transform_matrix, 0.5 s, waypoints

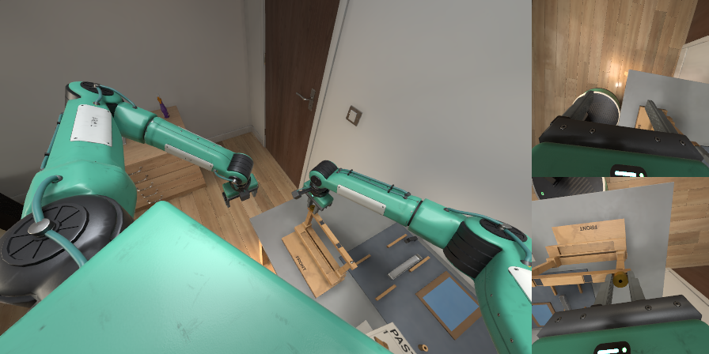R 560 97 259, 1 -2 -100, 44 90 -1, 26. L 417 343 311, 8 15 -98, 86 -51 -1, 97. Base. Head 32 50. Camera 121 44 933, 54 34 -77, 53 -85 0
right matrix: -0.896 0.444 0.011 0.560 0.444 0.896 -0.017 0.097 -0.017 -0.010 -1.000 0.259; gripper: 0.026
left matrix: 0.503 0.861 0.081 0.417 0.847 -0.509 0.153 0.343 0.173 -0.008 -0.985 0.311; gripper: 0.097
base: 0.000 0.000 0.000
head: 0.561 0.872

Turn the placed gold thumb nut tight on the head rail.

right matrix: -0.126 0.992 0.011 0.560 0.992 0.126 -0.015 0.097 -0.016 0.009 -1.000 0.258; gripper: 0.022
left matrix: 0.503 0.861 0.081 0.417 0.847 -0.509 0.155 0.342 0.175 -0.009 -0.985 0.312
